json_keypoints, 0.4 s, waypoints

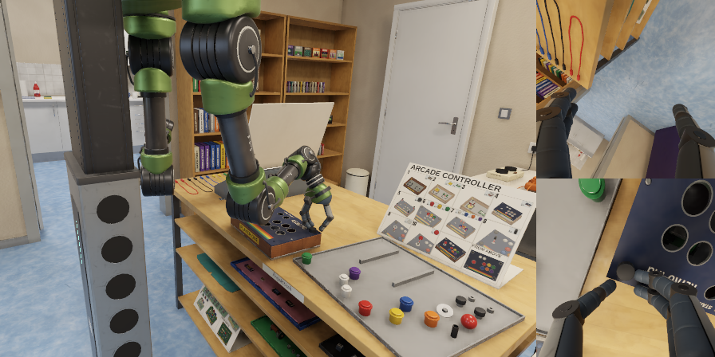R 527 -58 874, 0 0 -100, -41 91 0, 23, tips 0 -21 146, 12 20 146, -12 18 146. L 165 596 941, 16 53 -83, -85 -36 -39, 126, tips 0 75 145, 12 -74 147, -12 -74 147. Base. Camera -236 -837 1366, 55 78 -29, 82 -57 4
{"right": {"points": [526.5, -57.9, 994.1, 535.3, -77.5, 874.0, 517.7, -37.9, 874.1], "thumb": [0.0, -21.5, 145.5], "index": [11.5, 19.7, 146.0], "middle": [-11.5, 18.1, 146.1]}, "left": {"points": [145.7, 532.3, 1040.8, 103.0, 569.6, 912.2, 227.2, 621.6, 969.1], "thumb": [0.0, 75.2, 145.4], "index": [11.5, -74.1, 146.5], "middle": [-11.5, -74.1, 146.5]}, "base": [0.0, 0.0, 0.000]}

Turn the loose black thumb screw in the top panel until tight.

{"right": {"points": [527.4, -57.4, 994.0, 550.9, -61.4, 874.0, 503.7, -53.3, 874.1], "thumb": [0.0, -21.8, 145.8], "index": [11.5, 23.7, 147.0], "middle": [-11.5, 21.1, 146.7]}, "left": {"points": [146.2, 532.1, 1040.7, 103.4, 569.5, 912.2, 227.6, 621.4, 969.1]}, "base": [-0.1, 0.1, 0.000]}
